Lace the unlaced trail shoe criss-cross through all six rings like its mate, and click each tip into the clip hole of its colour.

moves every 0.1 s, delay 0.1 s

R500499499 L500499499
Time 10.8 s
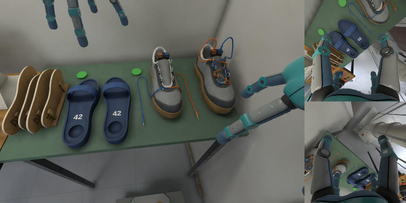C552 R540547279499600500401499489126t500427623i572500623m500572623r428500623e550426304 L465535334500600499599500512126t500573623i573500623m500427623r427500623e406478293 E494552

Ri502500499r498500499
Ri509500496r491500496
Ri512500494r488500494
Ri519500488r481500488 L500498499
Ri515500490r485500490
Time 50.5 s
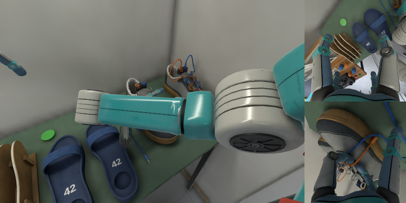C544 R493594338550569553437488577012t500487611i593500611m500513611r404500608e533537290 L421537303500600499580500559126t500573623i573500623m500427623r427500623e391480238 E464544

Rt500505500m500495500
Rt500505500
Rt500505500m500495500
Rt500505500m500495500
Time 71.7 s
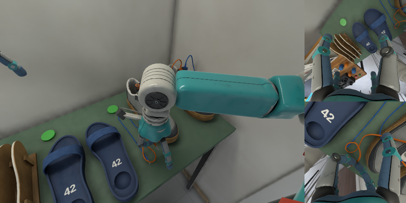C544 R499594312496600505585500552001t500493611i579500620m500508611r420500620e573539300 L421537303500600499580500559126t500573623i573500623m500427623r427500623e391480238 E464544

R493467511511500507500e505496508
R490478515510500506500e500495509
R492488511506500504500e499497506
hold
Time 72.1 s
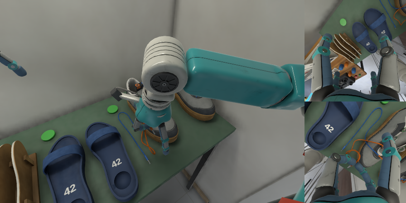C544 R496581317487597520585501552001t500493611i579500620m500508611r420500620e574537303 L421537303500600499580500559126t500573623i573500623m500427623r427500623e391480238 E464544

hold
R501499499
hold
hold
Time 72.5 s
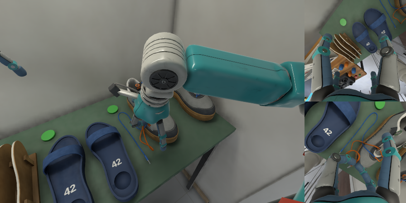C544 R495580318486597521585501552001t500493611i579500620m500508611r420500620e574537303 L421537303500600499580500559126t500573623i573500623m500427623r427500623e391480238 E464544

R500499500500499500500
R500498501501497499500e499501499
R498497502501494499500e498502498
R497497502501491499500e497502498
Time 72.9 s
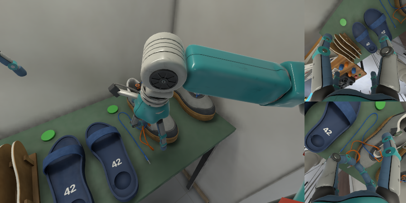C544 R495580318486597522584500554001t500493611i579500620m500508611r420500620e574537303 L421537303500600499580500559126t500573623i573500623m500427623r427500623e391480238 E464544

R496497504501488498500e496502497
R495496505501486498500e494502497
R495495506502484498500e494502497
R494494507503481498500e494503496
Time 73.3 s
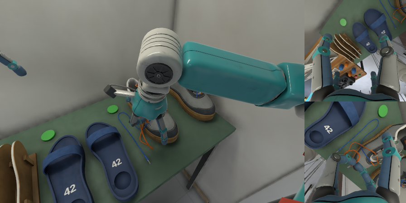C544 R493579320485597520574497567001t500493611i579500620m500508611r420500620e572538302 L421537303500600499580500559126t500573623i573500623m500427623r427500623e391480238 E464544

R494495508504479497500e493503495
R495495509504478497500e493503495
R495494509504476498500e494503494
R495494510505475498500e494504493
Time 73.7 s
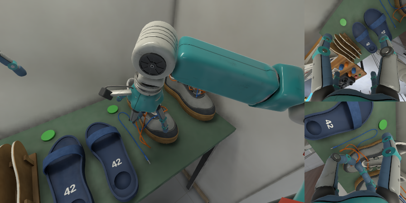C544 R490577324483596520550491586001t500493611i579500620m500508611r420500620e570539300 L421537303500600499580500559126t500573623i573500623m500427623r427500623e391480238 E464544

R495495510505474498500e494504493
R496495510505474498500e495504492
R497495511506474499500e496503492
R498496511506474500500e497503492
